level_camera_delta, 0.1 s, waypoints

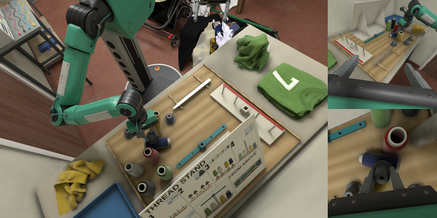R -172 685 210, 14 95 -27, -89 0 -46, 35. L 108 516 660, -25 41 -88, -95 7 30, 110. Camera 769, -15 89 43, 99 17 0

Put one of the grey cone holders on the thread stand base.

R560500520500489499465 L500500500500500500500
